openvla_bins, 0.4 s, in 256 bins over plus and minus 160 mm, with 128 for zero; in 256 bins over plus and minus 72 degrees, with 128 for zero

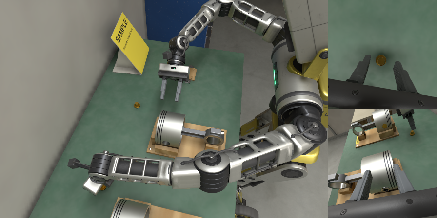R 22 -43 900, -17 98 -11, -97 -15 20, 44. L -223 248 834, -27 44 85, 46 -72 52, 48. Base. Camera 878, -1 -59 -81

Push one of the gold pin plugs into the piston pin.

128 128 128 128 128 128 103 128 129 129 128 128 128 111 128 128 128
